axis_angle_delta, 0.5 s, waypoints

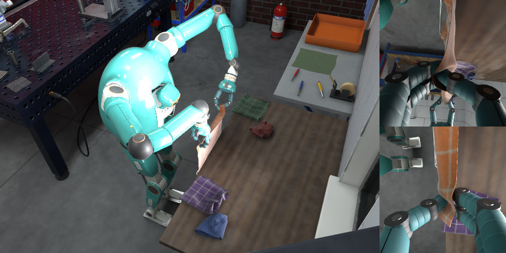R 374 -136 972, -4 10 -99, 100 0 -4, 0, tips 0 -2 142, 12 5 145, -12 6 145. L 363 149 951, -4 -71 -70, 100 0 -5, 0, tips 0 1 142, 12 -4 145, -12 -6 146. Base. Camera 800 -1060 2078, -33 63 -70, 91 42 -4

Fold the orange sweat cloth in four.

right position: 3.8 0.0 -2.4; rotation: 0.01 1.00 0.02 2.1; thumb: 0.0 1.5 -0.9; index: 0.0 -1.5 -0.8; middle: 0.0 -1.5 -0.7
left position: 3.2 0.0 -2.2; rotation: 0.00 0.99 0.15 2.4; thumb: 0.0 -1.5 -0.9; index: 0.0 1.2 -0.6; middle: 0.0 1.6 -0.8
